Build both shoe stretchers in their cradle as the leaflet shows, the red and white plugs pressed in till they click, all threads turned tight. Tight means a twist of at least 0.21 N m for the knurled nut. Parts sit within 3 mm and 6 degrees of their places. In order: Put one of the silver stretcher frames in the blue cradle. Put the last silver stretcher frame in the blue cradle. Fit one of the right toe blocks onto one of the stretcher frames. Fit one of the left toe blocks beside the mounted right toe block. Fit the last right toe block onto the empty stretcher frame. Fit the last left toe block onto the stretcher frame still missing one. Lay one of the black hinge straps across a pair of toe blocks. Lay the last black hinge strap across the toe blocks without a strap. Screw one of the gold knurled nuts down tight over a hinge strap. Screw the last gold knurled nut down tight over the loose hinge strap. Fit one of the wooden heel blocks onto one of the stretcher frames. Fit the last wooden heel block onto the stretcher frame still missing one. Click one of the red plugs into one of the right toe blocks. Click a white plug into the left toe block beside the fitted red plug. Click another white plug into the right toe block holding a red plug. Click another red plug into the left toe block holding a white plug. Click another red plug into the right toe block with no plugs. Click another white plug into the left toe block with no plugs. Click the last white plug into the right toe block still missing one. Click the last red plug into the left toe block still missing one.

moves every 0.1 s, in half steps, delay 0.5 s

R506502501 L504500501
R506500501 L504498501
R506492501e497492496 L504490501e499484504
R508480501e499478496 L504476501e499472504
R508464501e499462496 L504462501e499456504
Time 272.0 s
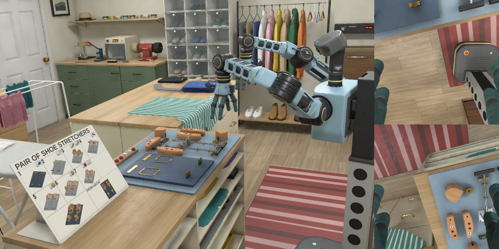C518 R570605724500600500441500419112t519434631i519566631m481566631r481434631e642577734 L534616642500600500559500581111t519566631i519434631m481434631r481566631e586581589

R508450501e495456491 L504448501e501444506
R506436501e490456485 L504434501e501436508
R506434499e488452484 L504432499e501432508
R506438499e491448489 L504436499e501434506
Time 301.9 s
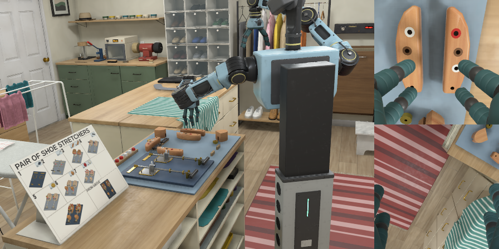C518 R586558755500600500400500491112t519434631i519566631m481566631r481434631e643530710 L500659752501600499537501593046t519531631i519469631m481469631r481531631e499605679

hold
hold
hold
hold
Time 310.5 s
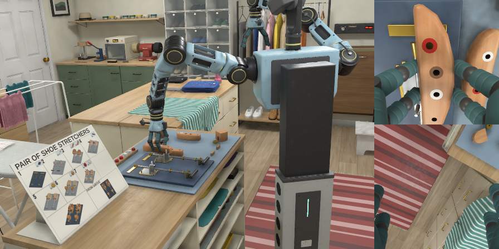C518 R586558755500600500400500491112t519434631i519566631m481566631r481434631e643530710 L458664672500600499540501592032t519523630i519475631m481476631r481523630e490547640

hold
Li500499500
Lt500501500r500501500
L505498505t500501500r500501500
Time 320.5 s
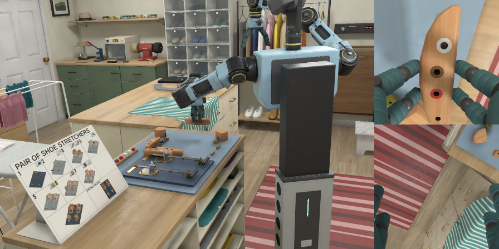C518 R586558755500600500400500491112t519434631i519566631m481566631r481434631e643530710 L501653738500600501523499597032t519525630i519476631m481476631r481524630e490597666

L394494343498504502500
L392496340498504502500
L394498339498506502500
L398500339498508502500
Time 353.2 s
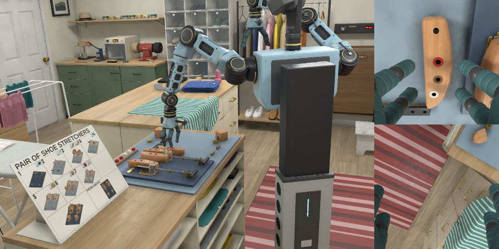C518 R586558755500600500400500491112t519434631i519566631m481566631r481434631e643530710 L471664688498600502460501408046t519531631i519469631m481469631r481531631e508539692

hold
hold
L502514502
L502528502
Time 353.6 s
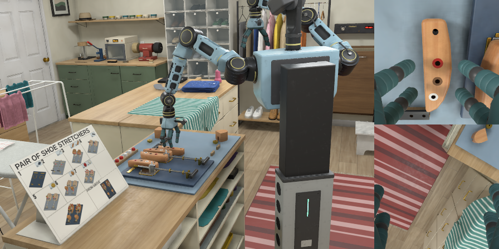C518 R586558755500600500400500491112t519434631i519566631m481566631r481434631e643530710 L471664688500600500460500408046t519531631i519469631m481469631r481531631e508540692

L502534502
L502532502500498500500
L502528502
L501522504
L504518503500500500500
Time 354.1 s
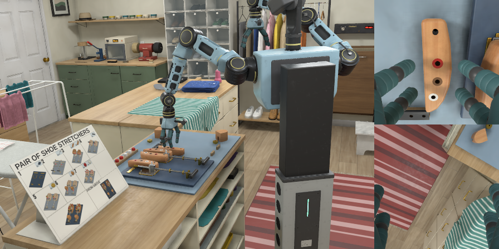C518 R586558755500600500400500491112t519434631i519566631m481566631r481434631e643530710 L471665688500600500460500408046t519531631i519469631m481469631r481531631e507541692

L503512504
hold
L501504504
hold
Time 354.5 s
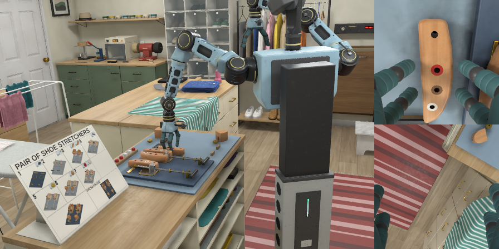C518 R586558755500600500400500491112t519434631i519566631m481566631r481434631e643530710 L471671688500600500460500408046t519531631i519469631m481469631r481531631e504545692

Lt500494500i500506500m500506500r500494500
Lt500498500i500502500m500502500r500498500
Lt500493498i500510498m500511498r500489498
Lt500495500i500505500m500505500r500495500
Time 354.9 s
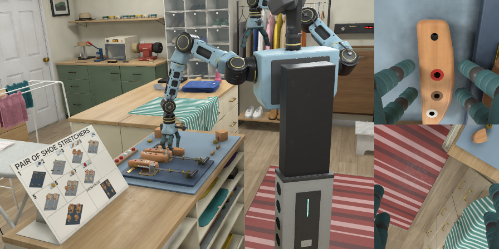C518 R586558755500600500400500491112t519434631i519566631m481566631r481434631e643530710 L471672688500600500460500408046t519531631i519469631m481469631r481531631e503546692

Lm500501500r500499500
Lt500498500i500505500m500506499r500494499
Lt500492497i500515496m500516495r500484495
Lt500486494i500523491m500525491r500476491
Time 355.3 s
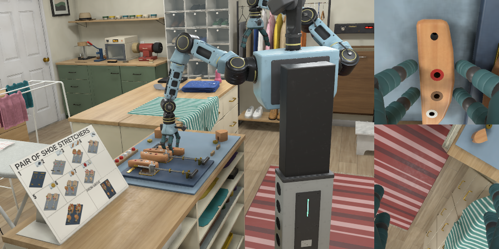C518 R586558755500600500400500491112t519434631i519566631m481566631r481434631e643530710 L471672688500600500460500408035t519526630i519474630m481474631r481526631e503546692

Lt500485495i500523491r500476491
Lt500486496
hold
hold
L501490504
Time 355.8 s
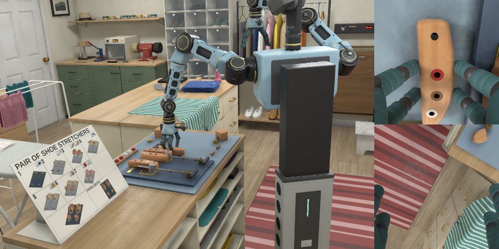C518 R586558755500600500400500491112t519434631i519566631m481566631r481434631e643530710 L471672688500600500460500408032t519524630i519476631m481476631r481524630e503546692

L501476504
L503454504e503468480
L503436504e509452475
L504412503e514432457
L504392503e510416425
L502400502e502422411
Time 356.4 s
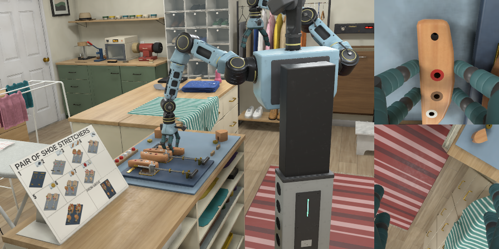C518 R586558755500600500400500491112t519434631i519566631m481566631r481434631e643530710 L471670688500600500460500408032t519524630i519476630m481476630r481524630e504545692

L500432500
hold
L499488504
hold
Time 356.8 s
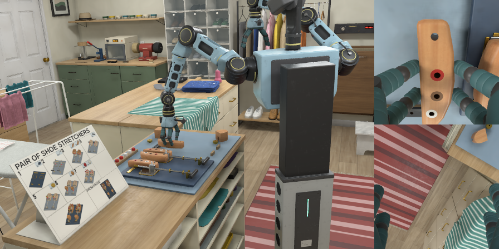C518 R586558755500600500400500491112t519434631i519566631m481566631r481434631e643530710 L471658688500600501460501408031t519524630i519476630m481476630r481524630e508534688

hold
hold
hold
hold
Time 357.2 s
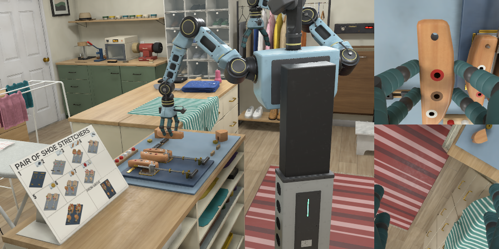C518 R586558755500600500400500491112t519434631i519566631m481566631r481434631e643530710 L471650687500600501460501408031t519524630i519476630m481476630r481524630e509528681

hold
L493496509502494500500
L472490516510466499500
L430478525526416499500
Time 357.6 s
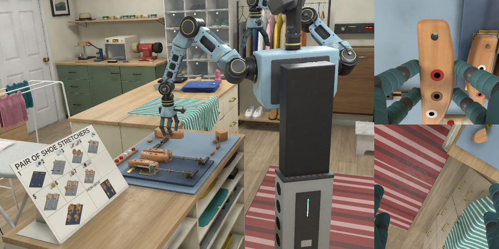C518 R586558755500600500400500491112t519434631i519566631m481566631r481434631e643530710 L472650687501600500461501408031t519524630i519476630m481476630r481524630e509528681

L384464523546360504500
L347448510561316514500
L332436486561300528500
L347436464550312537500
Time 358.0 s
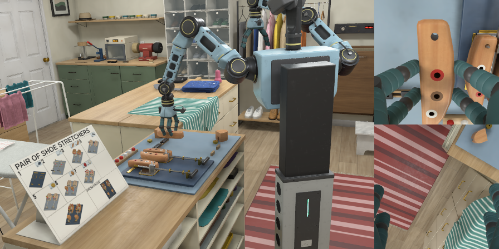C518 R586558755500600500400500491112t519434631i519566631m481566631r481434631e643530710 L469649688500600503468503405031t519524630i519476630m481476630r481524630e509527681

L387448457534350535500
L434466467519404527500
L470484482
hold
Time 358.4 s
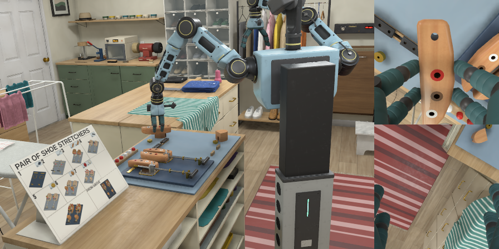C518 R586558755500600500400500491112t519434631i519566631m481566631r481434631e643530710 L449642690484596522543527414031t519524630i519476630m481476630r481524630e505527672

L498500498502492502500
hold
L504500503500498502500
hold
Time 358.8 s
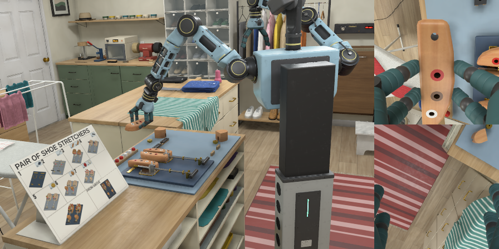C518 R586558755500600500400500491112t519434631i519566631m481566631r481434631e643530710 L434635684456588515580547461031t519524630i519476630m481476630r481524630e506525670

L505502495498508502500
L505506478494520501500
L506512442486546502500
R504504499 L507520400475576503500
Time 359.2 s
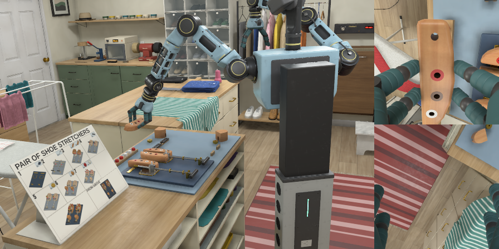C518 R586558755500600500400500491112t519434631i519566631m481566631r481434631e643530710 L433635684455588515580547463031t519524630i519476630m481476630r481524630e506525669

L511528368466600500500
L516534351460614495500e465534415
L517538345455618488500e462544467
L517538345454618484500e452558510
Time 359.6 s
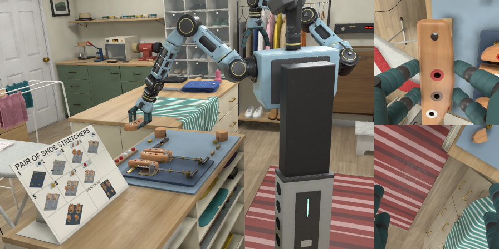C518 R586558755500600500400500491112t519434631i519566631m481566631r481434631e643530710 L433635679456588517574546451031t519524630i519476630m481476630r481524630e505524663

L514540347451616477500e443578537
L512544346449616473500e435596536
L510544364455600472500e438602530
L508538394463576477500e446594515
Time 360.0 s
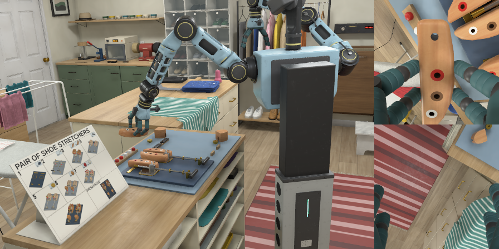C518 R586558754500600500400500491112t519434631i519566631m481566631r481434631e644530710 L435640659468592521539533414031t519524630i519476630m481476630r481524630e501527648

L507534432476548485500
L507534465485524492500
L506528489492510497500
hold
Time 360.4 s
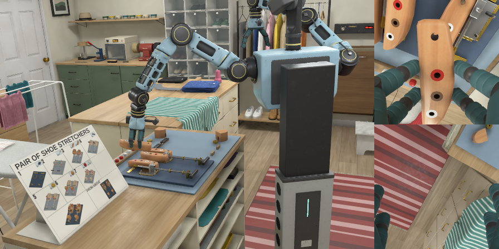C518 R586558755500600500400500491112t519434631i519566631m481566631r481434631e643530710 L437647635491599510482508402031t519524630i519476630m481476630r481524630e494536654

hold
hold
hold
hold
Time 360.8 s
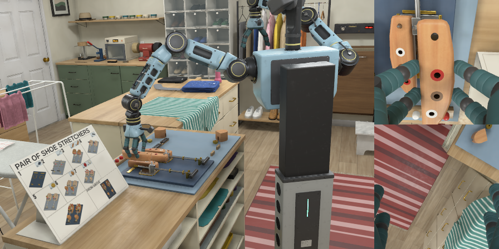C518 R586558755500600500400500491112t519434631i519566631m481566631r481434631e644530710 L438652626499600501462500407031t519524630i519476630m481476630r481524630e490543655

L504500503
hold
hold
L502500502
hold
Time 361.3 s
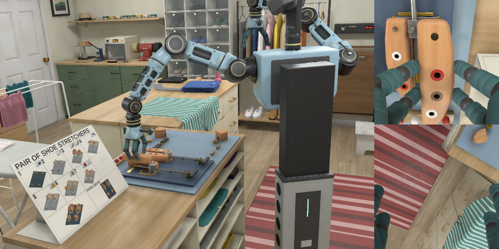C518 R586558755500600500400500491112t519434631i519566631m481566631r481434631e644530710 L438653626499600500462500408031t519524630i519476630m481476630r481524630e490544655

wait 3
L505504507
L507508511
L508512515
L508514515502500500500
L507516511
L505516509
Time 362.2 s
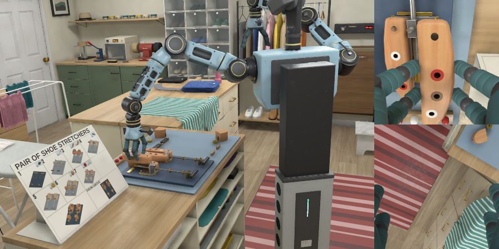C518 R586558755500600500400500491112t519434631i519566631m481566631r481434631e644530710 L438654626499600500462500408031t519524630i519476630m481476630r481524630e490544655

L503520506500500500500
L503522504
L504522503
L504520503
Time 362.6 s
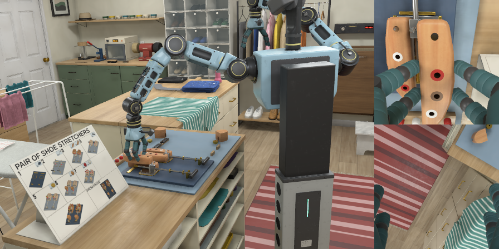C518 R586558755500600500400500491112t519434631i519566631m481566631r481434631e644530710 L439656627499600500462500408031t519524630i519476630m481476630r481524630e490545655

hold
hold
hold
hold
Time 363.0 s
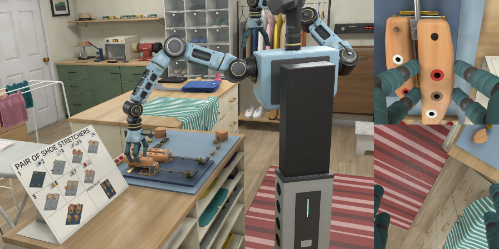C518 R586558755500600500400500491112t519434631i519566631m481566631r481434631e644530710 L439659628500600501462500408031t519524630i519476630m481476630r481524630e489547654

hold
L503508504
L503514504500500502500
L503520504
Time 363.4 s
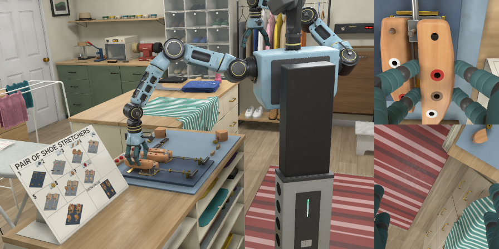C518 R586558755500600500400500491112t519434631i519566631m481566631r481434631e644530710 L439661627500600501462500408031t519524630i519476630m481476630r481524630e488548654

L504522503t500490498i500518494m500518494r500482495
Lt500497500i500506499m500506499r500494499
Lt500501500i500499500m500499500r500501500
L503502504t500502500i500497500m500497500r500502500
L503500504
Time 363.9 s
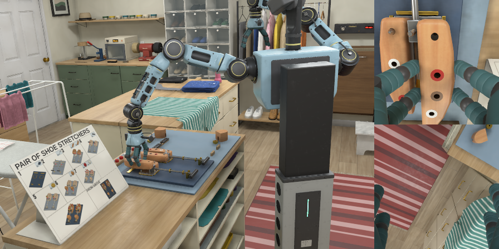C518 R586558755500600500400500491112t519434631i519566631m481566631r481434631e644530710 L439662628500600500461500408031t519524630i519476630m481476630r481524630e488549654

hold
hold
hold
L504498503
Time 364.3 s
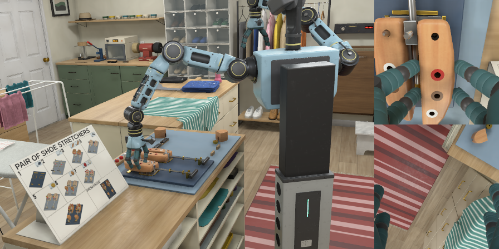C518 R586558755500600500400500491112t519434631i519566631m481566631r481434631e644530710 L439664627499600500461500408036t519526631i519474631m481474631r481527631e487550653

L504486503
L503476504500500498500t500501500i500499500m500499500r500501500
L507472507
L513478510
L526488520
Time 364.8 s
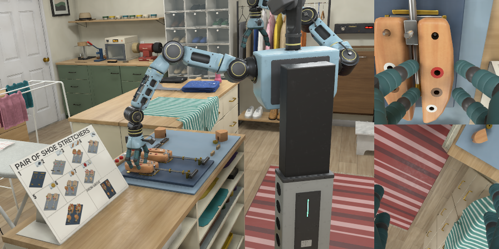C518 R586558755500600500400500491112t519434631i519566631m481566631r481434631e644530710 L439664628499600500461500408037t519527631i519473631m481473631r481527631e487550653

L535498529
L534508531
L527516524
L518520515
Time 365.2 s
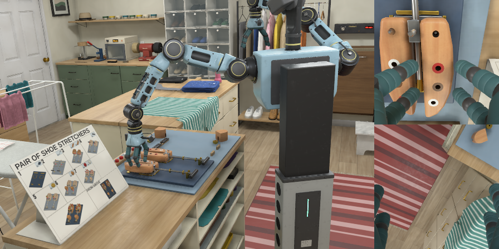C518 R586558755500600500400500491112t519434631i519566631m481566631r481434631e644530710 L439660628500600501461500408039t519528631i519472631m481472631r481528631e488548654

L509522509
L505518505
L503510504
L503494504t500501501
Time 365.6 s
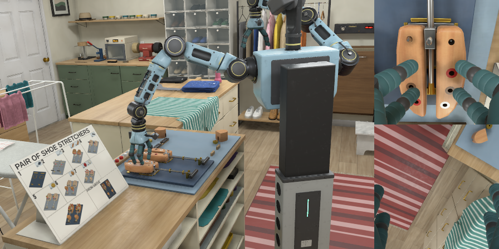C518 R586558755500600500400500491112t519434631i519566631m481566631r481434631e644530710 L443661632500600500461500408039t519528631i519472631m481472631r481528631e489545656

L503480504
L503458504
L503436504
L509418511
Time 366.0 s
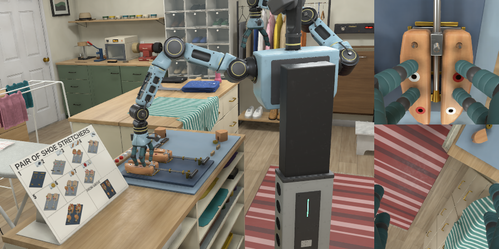C518 R586558755500600500400500491112t519434631i519566631m481566631r481434631e644530710 L444664632500600500461500408039t519527630i519472631m481472631r481527631e489546655

L511406522
L514400528
L516398532e532462534
L516398532e531466536
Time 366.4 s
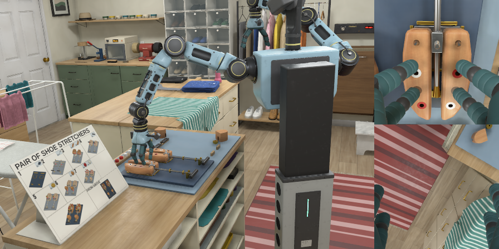C518 R586558755500600500400500491112t519434631i519566631m481566631r481434631e644530710 L444657632500600500461500408040t519529631i519472631m481472631r481528631e491543657

L514402532e530472532
L511428526
hold
hold
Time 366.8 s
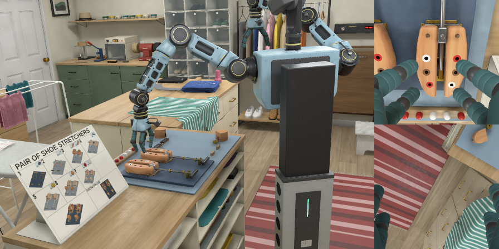C518 R586558755500600500400500491112t519434631i519566631m481566631r481434631e644530710 L446642636499600500461500408040t519529631i519472631m481472631r481528631e497533662

L503496504
hold
hold
hold
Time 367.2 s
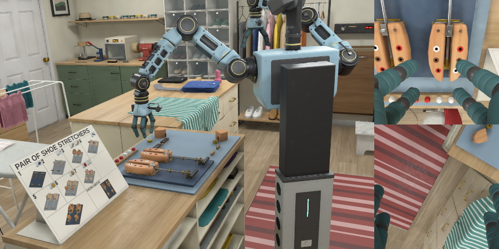C518 R586558755500600500400500491112t519434631i519566631m481566631r481434631e643530710 L447631639500600500461500408040t519529631i519472631m481472631r481528631e504527668

hold
hold
L503500506
hold
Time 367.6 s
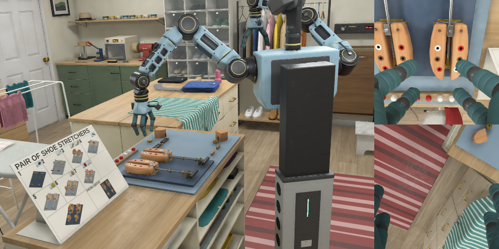C518 R586558755500600500400500491112t519434631i519566631m481566631r481434631e643530710 L447631639500600501461501408040t519529631i519472631m481472631r481528631e504526668

hold
hold
hold
L501504506502496502500
L496512516507486505500
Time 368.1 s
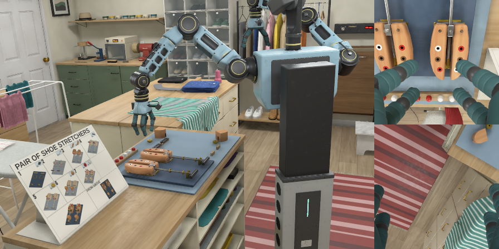C518 R586558755500600500400500491112t519434631i519566631m481566631r481434631e643530710 L447631640500600501461501408040t519529631i519472631m481472631r481528631e504526668

L486524530515468510500e471520462
L473538549524448515500e464522449
L463548570534424519500e460526434
L454558587544400518500e458532424
L450562604557374514500e455540413
L450564618566352505500e452550407
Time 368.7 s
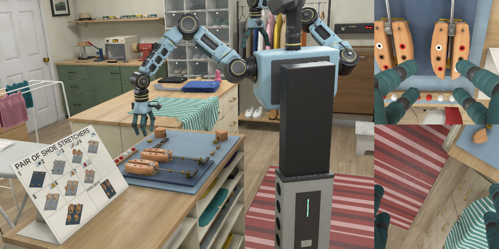C518 R586558755500600500400500491112t519434631i519566631m481566631r481434631e643530710 L446632641498600503467502406040t519529631i519472631m481472631r481528631e504527667

L456562631575332494500e452562407
L467560639582316479500e452574409
L484556639584306463500e454582419
L501552633583300450500e458586436
